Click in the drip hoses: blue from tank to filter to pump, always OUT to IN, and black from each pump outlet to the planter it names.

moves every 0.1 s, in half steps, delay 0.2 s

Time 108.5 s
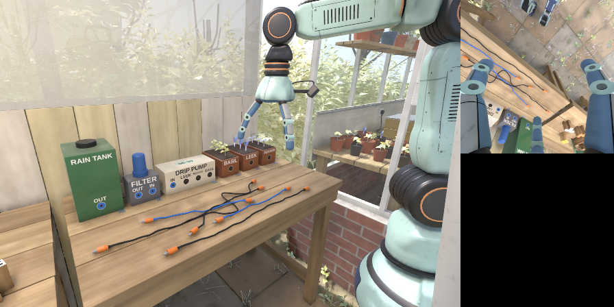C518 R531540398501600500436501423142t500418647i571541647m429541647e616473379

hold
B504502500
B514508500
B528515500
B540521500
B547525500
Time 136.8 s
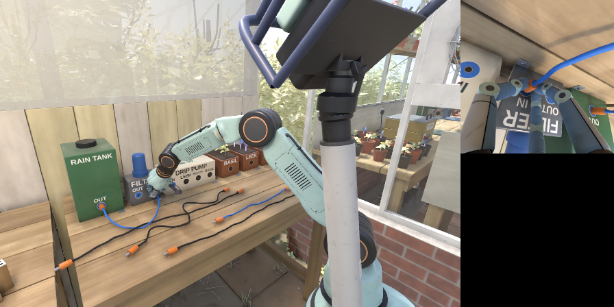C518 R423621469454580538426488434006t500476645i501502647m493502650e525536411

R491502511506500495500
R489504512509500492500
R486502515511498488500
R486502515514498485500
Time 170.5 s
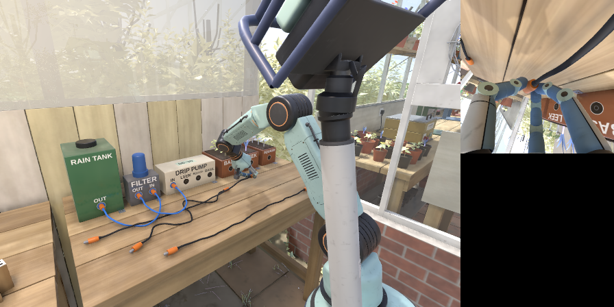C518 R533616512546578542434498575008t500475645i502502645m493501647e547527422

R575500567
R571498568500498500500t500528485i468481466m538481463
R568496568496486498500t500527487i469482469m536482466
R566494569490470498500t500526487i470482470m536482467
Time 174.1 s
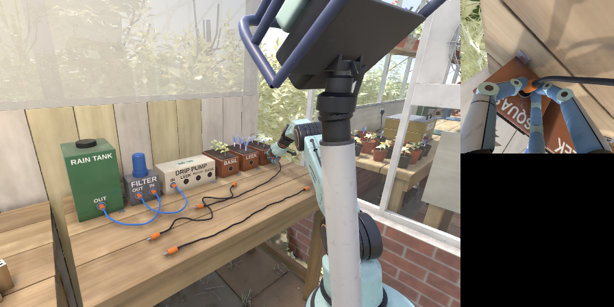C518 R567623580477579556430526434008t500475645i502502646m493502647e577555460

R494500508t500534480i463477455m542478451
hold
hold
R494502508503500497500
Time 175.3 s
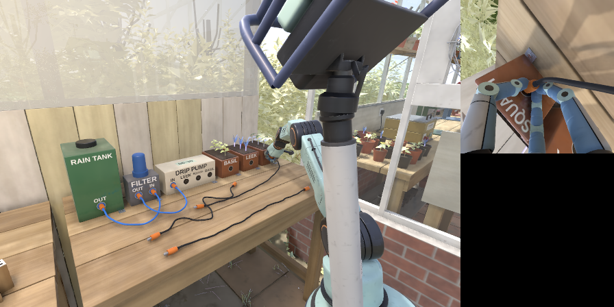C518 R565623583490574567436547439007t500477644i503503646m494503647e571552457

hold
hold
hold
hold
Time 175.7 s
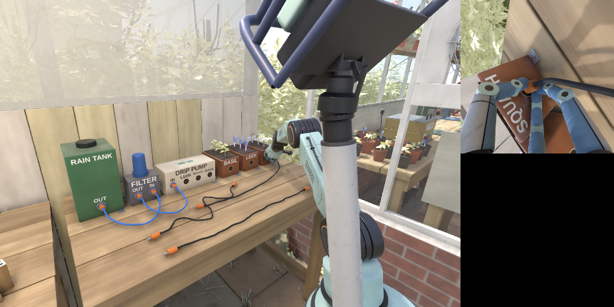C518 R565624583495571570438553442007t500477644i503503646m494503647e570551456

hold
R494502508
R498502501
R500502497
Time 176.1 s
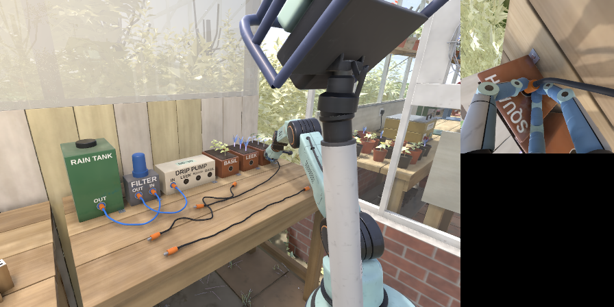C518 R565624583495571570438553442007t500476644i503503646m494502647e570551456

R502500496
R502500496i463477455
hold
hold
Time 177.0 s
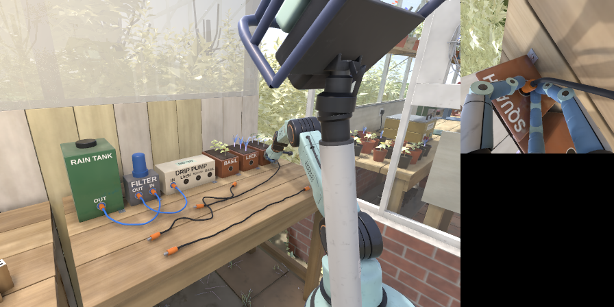C518 R565624582494571570439553442017t500465644i505503646m492502647e570549455

Rt500509503
hold
Rt500505501
Rt500502501
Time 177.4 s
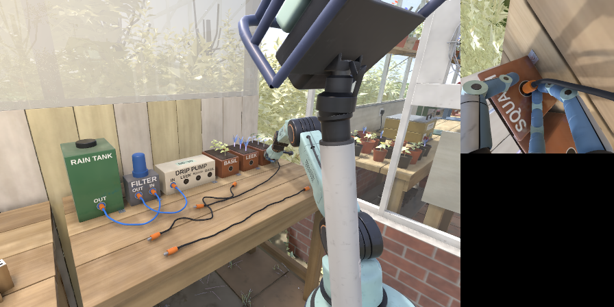C518 R566624582494571571439553442022t500461646i507504647m492504647e570549455

hold
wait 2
R495488483
R491474463
R483456435498504504500
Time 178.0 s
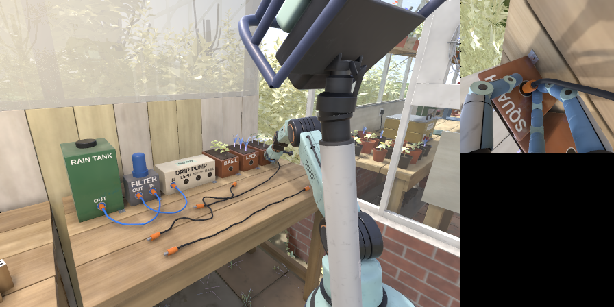C518 R566624581494571570439553442019t500464647i507504647m492504647e570549455

R477450416497512508500
R463460415494520511500
R448476423492524515500
R444490437492526518500
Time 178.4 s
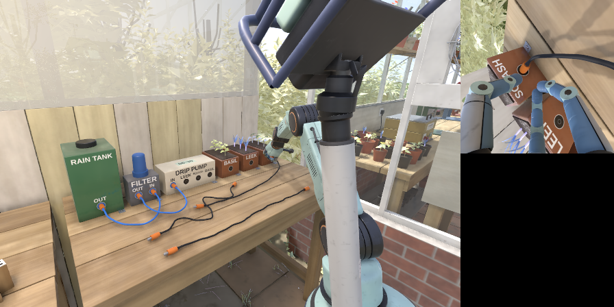C518 R562614566496571570433550445019t500464647i507504647m492504647e567536444

R441494442492528518500
R441496445493530519500
R438498445493534519500
R432498440493540522500
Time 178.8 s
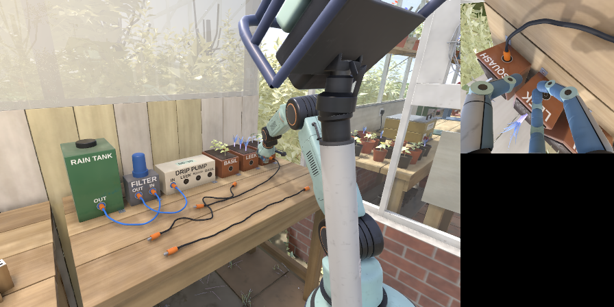C518 R548612551501575566416536460019t500464647i507504647m492504647e561527431

R426498437494544524500
R419500430494546527500
R411500421494552527500
R407500419496552525500
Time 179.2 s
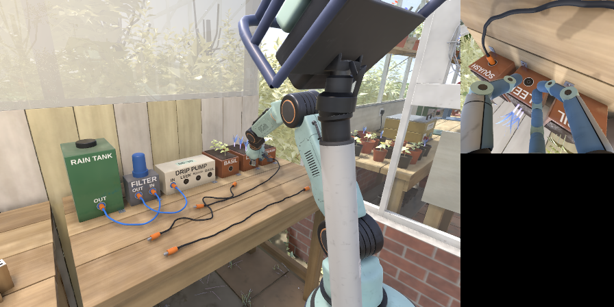C518 R532611536508578562403519489019t500464647i507504647m492504647e555524424

R402502416498552525500
R406514418499544523500
R420528427499536517500
R452544457498522510500
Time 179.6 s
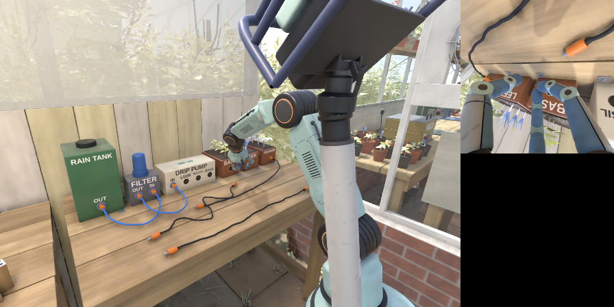C518 R514611520516581557402504522019t500464647i507504647m492504647e550524419

R480552483498510504500
R495542497
R499526498
R500512500
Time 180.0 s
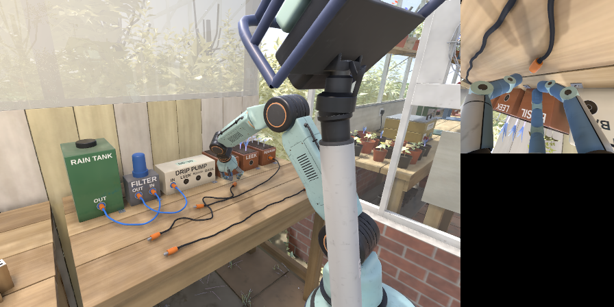C518 R505621512519582554406499535019t500464647i507504647m492504647e544527419

hold
hold
hold
R501512502
R501524502
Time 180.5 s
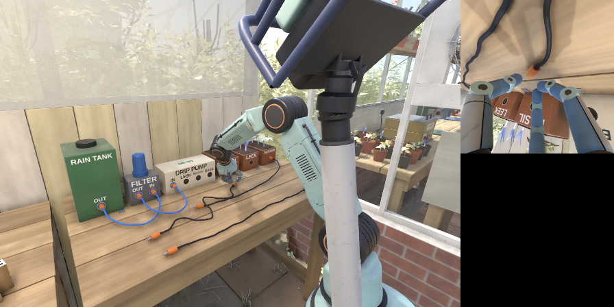C518 R505623512519582554406499535019t500464647i507504647m492504647e543528420

R501528502
R500528500
R500522500
R500516500
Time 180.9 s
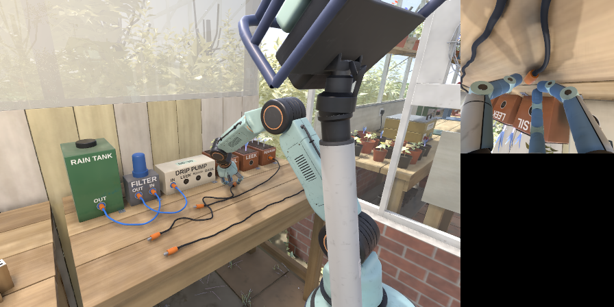C518 R505627512519582554406499535019t500464647i507504647m492504647e542529421

hold
Ri502501502
Ri503501503
Ri504501503
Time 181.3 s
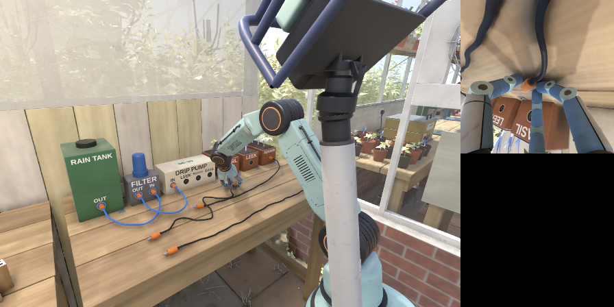C518 R505630512519582554406499535018t500464647i505504646m491504647e541530422

Rt500505500i498498500m505498499
hold
Rt500505500
Rt500505500i499499500
Rt500505500
Rt500506500
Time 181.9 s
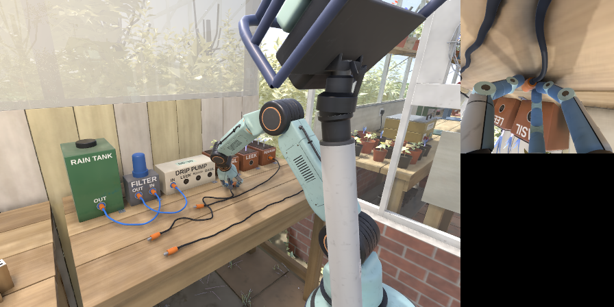C518 R506630512519582554406499535014t500468647i504503647m492503648e541530422

Rt500501500
Rt500515494i483489487m521489486
Rt500528485i468481469m535481467
Rt500537477i461477453m543477450
Ri461478454m542478452
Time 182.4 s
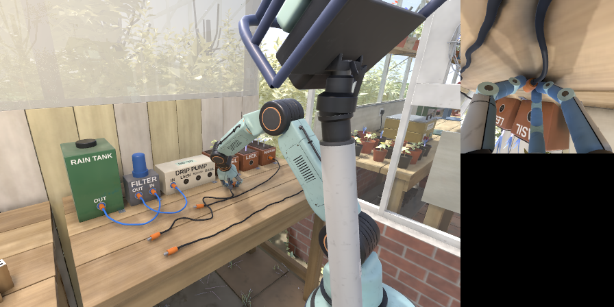C518 R506630512519582554406499535009t500473646i504502646m493501647e541530422

Rt500535479
hold
hold
hold
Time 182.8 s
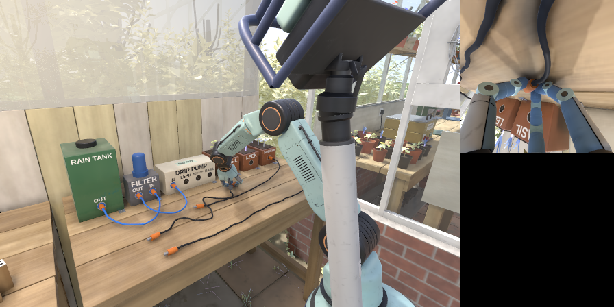C518 R506630512519582554406499535007t500475645i503502645m494501647e541530422

R503486495
R509466489498496501500
R518448487494482502500t500529484i466480463m538480461
R523442490490466504500t500524488i470483471m534483469
R521454503488458505500t500526487i469482469m535482467
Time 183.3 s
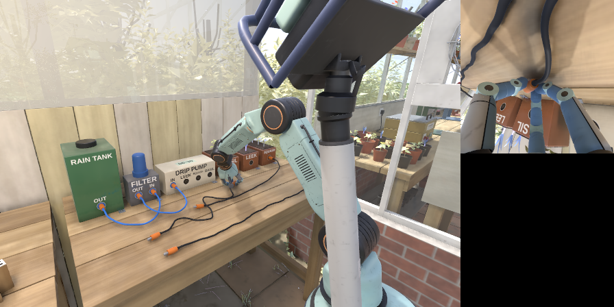C518 R506627511518582554406499534007t500475645i503502645m494501647e543528420

R519468518491458505500
R517480525493460504500t500525488i470482471m534483469
R514486525495462504500
R513492526498464504500
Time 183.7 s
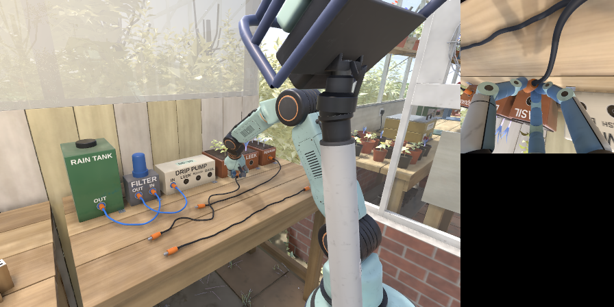C518 R511617512498587550400496503008t500475645i503502646m494501647e554521415

R511496525500464506500
R511498525501466504500
R511498525502468506500
R510500526502466506500
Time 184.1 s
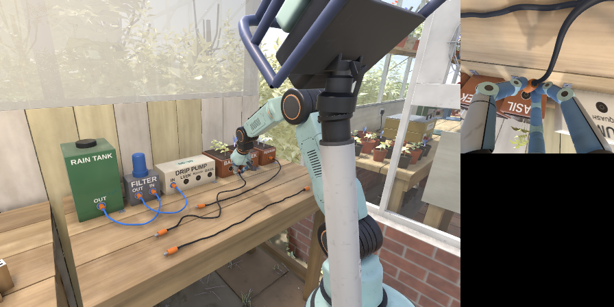C518 R513615517482587546403492477008t500474645i503502646m494501647e557521418

R510504529505466506500
R507514532507466508500
R504522531507466508500
R497532527508472506500
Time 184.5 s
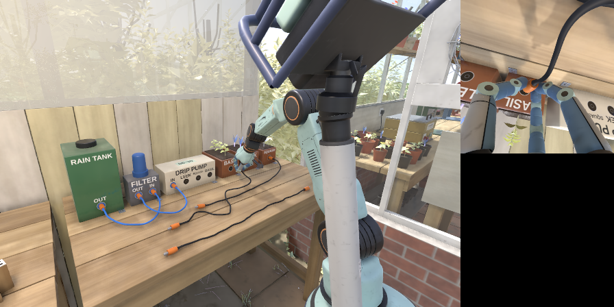C518 R515615523469585542411489456008t500474645i503502646m494501647e558522421

R493540517507482505500
R494534511
R495522507
R497510503500498500500
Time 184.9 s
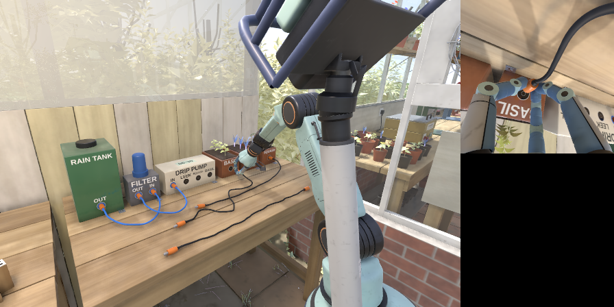C518 R514622528457582539422488439008t500474645i503502646m494501647e558527430

hold
hold
hold
hold
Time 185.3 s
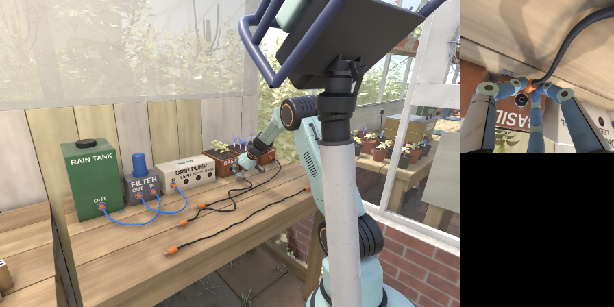C518 R513625529456581538423488438008t500474645i503502646m494501647e558529432

R493492504501498502500
R487484509504494502500
R482484516
R482488519501498502500
R486492518
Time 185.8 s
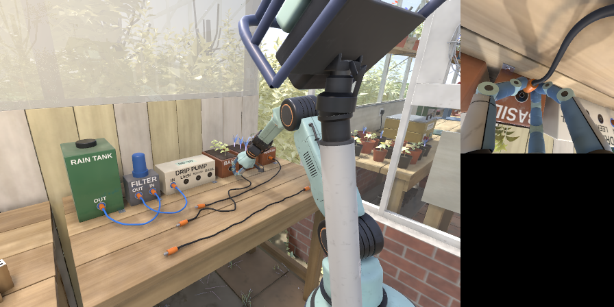C518 R511623530455580539424488436008t500474645i503502646m494501647e558529432

R489496512
R492498509
R492500509
R491500511
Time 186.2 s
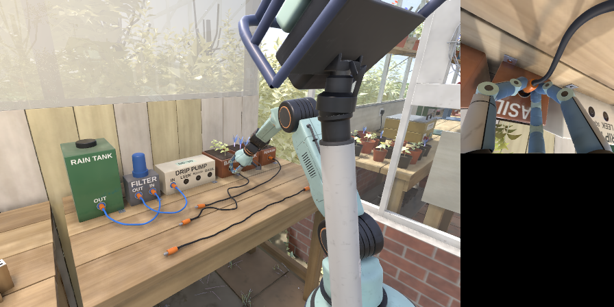C518 R508621534454580539425488435008t500474645i503502646m494501647e557531434

R491500511
Rt500528485i467481466m537481464
Rt500531482i464479460m539480458
R498500504t500534479i462478454m542478452
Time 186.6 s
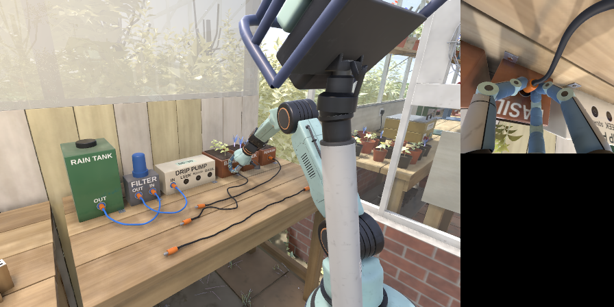C518 R507621535454580538425488436008t500474645i503502646m494501647e556532435

hold
R497500505t500534480
R494500508503498497500
R491502511506498495500
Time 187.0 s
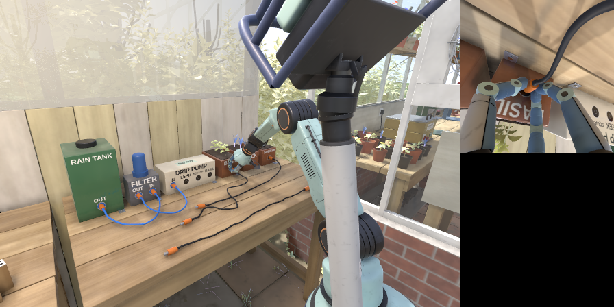C518 R507621535454580538425488436007t500475645i503502645m494501647e556532435

R489502512508500491500
R486502512511500488500
R485504513515500484500
R483504515515500481500
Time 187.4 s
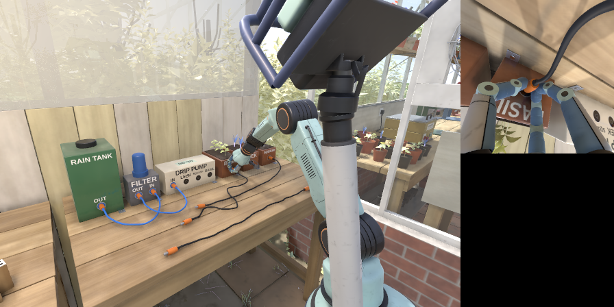C518 R507622536458581541424494435007t500475645i503502646m495501647e555532435

R485504513517500480500
R486504512517498480500
R486504512511498488500
hold
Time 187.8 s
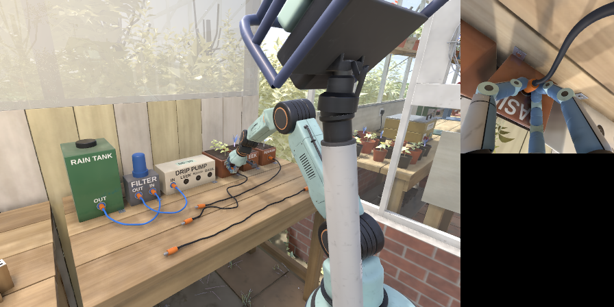C518 R506622537470581550424512436007t500475645i503502646m495501646e553532433

hold
R494502508
R498502501
R500500497
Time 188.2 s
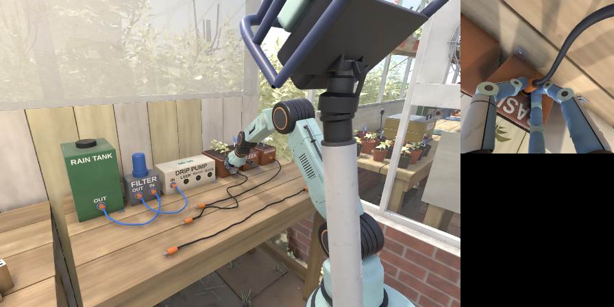C518 R506622536473580553425516436007t500475645i503502646m494501647e552531432

R503500495
hold
R502500496502500499500
hold
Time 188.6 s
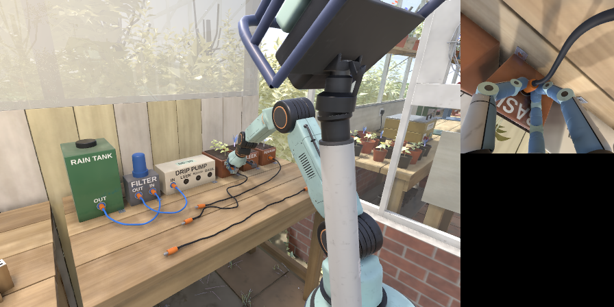C518 R506622536472580553425517435007t500475645i503502645m494501647e552530431

hold
Rt500517492i474484476m530485474
Rt500484500i504502501m499503500
Rt500478499
Rt500479498
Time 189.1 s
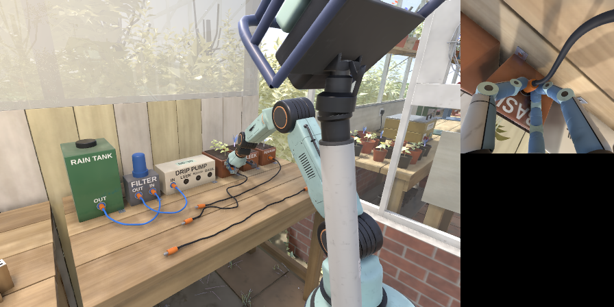C518 R506622536472580553426517435010t500472645i503502646m493501647e552530431

Rt500495500
Rt500507502
Rt500510502
Rt500507502
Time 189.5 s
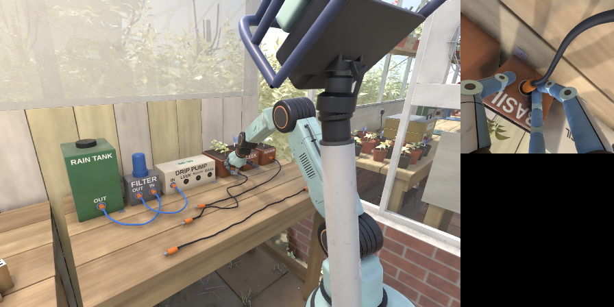C518 R506622536473580553425518436025t500455644i507504647m492504647e552530430

hold
hold
hold
hold
R499484487
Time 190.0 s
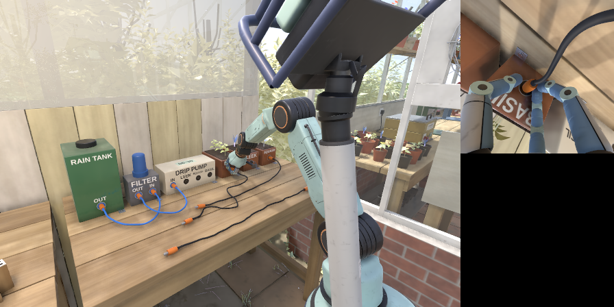C518 R506622536473580553425518436019t500464647i507504647m492504647e552530430

R500464470498500501500
R504446444493506504500
R501438419484512509500
R482450401472520517500
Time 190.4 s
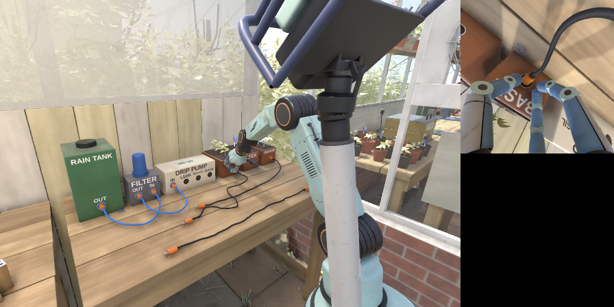C518 R506617531472580553425516436019t500464647i507504647m492504647e553527427

R463474391462530523500
R451490396455536524500
R449498403449538524500
R452502412449538521500
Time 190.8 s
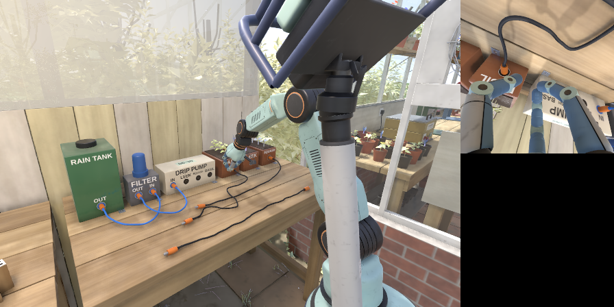C518 R501608509470587540414493450019t500464647i507504647m492504647e557519414

R453504416449540518500
R454504418449540515500
R456504419447540512500
R454502421447540509500
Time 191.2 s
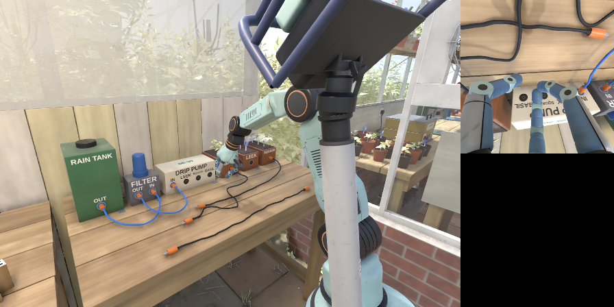C518 R490609487465593514406466490019t500464647i507504647m492504647e556518410

R453504419447542507500
R454504418447540504500
R452504415446540502500
R448506407445540498500
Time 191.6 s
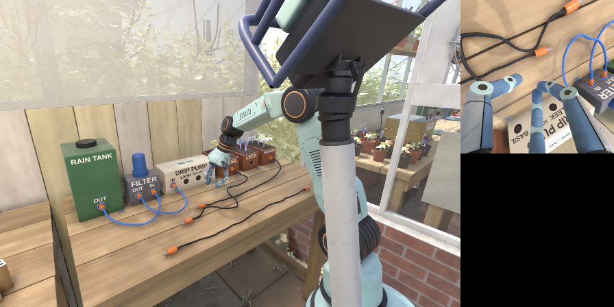C518 R480609468462592490411467532019t500464647i507504647m492504647e554519410

R445512402445538495500
R447524403452532494500
R450536413461526495500
R470548444475518496500
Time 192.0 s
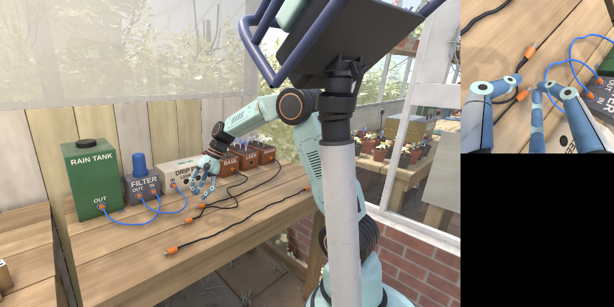C518 R469612447459585468425488565019t500464647i507504647m492504647e550520410

R487552479487508498500
R497540497
R500524500
R500512500
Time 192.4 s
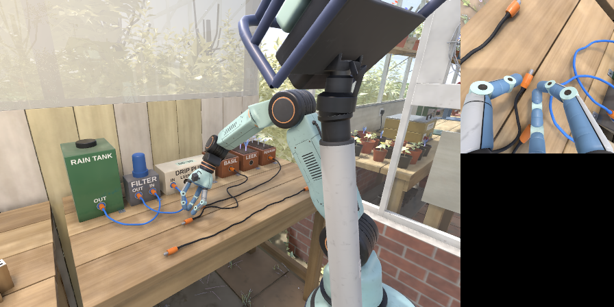C518 R465621439458582461430498571019t500464647i507504647m492504647e546523412

R500504500
hold
hold
R499510498
R499522498500502500500
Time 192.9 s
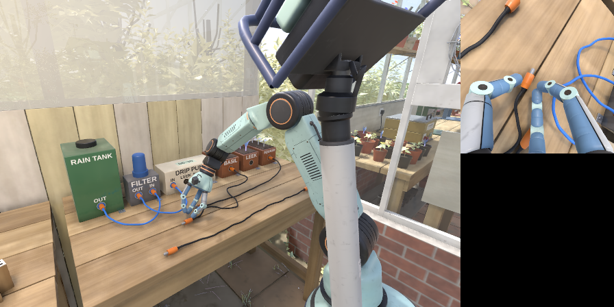C518 R465623440458582461430498571019t500464647i507504647m492504647e545524413

R497528500
R498528501
R500522500
R500516500
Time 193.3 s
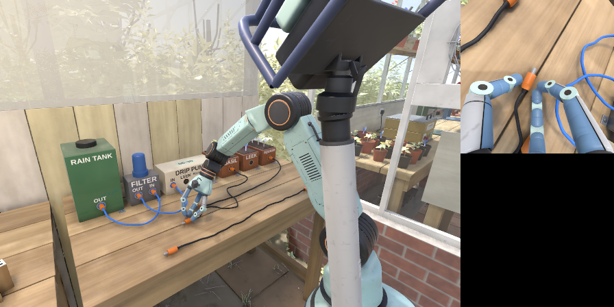C518 R465627439458582461431498572019t500464647i507504647m492504647e544525414

R500508500
hold
Rm498501501
Rm496501502
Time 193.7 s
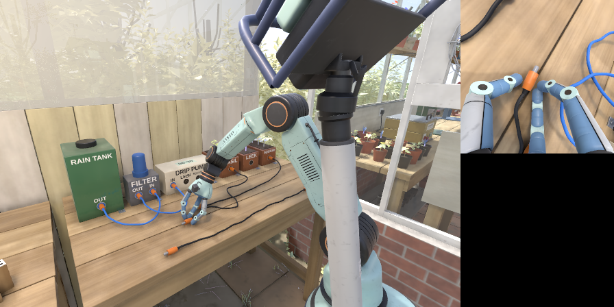C518 R465630440458582461431498572018t500464647i508504647m494504646e542526416

Rt500505500i495498500m502498501
hold
Rt500505500
Rt500505500
Rt500505500
Rt500505500
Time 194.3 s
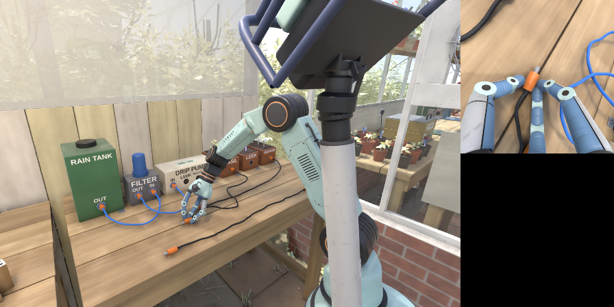C518 R465630440457582461431498572013t500470647i508503649m496502647e542526416

Rt500507498i486493492m510494494
Rt500522490i469484475m527484477
Rt500533480i458477455m538478458
Rt500536478i456477449m540478452
Rt500535478m540478452
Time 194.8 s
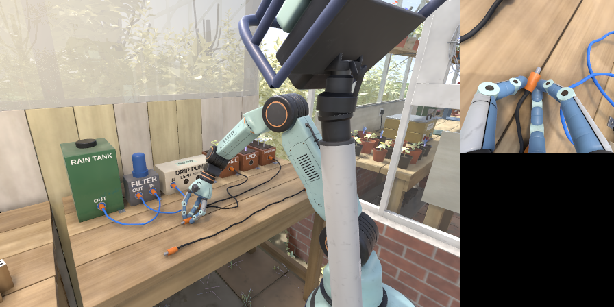C518 R465630439458582461431498572008t500474646i507502648m497501646e542526416

hold
Rt500534479
R500498500
R500482500
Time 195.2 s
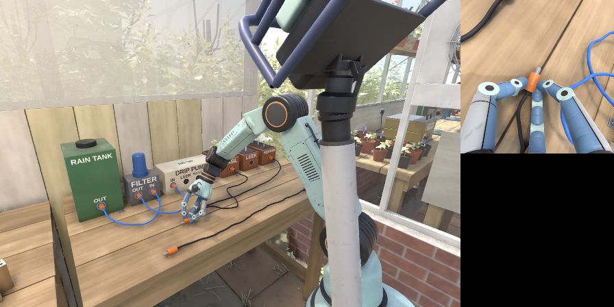C518 R465630439458582461431498572007t500476645i506502648m497502646e542526416

R503460503t500532481i458477453m538478456
R517442525500504497500t500527486i462480463m534480466
R532438552502512493500t500524488i464481467m531482470
R544454574504530486500
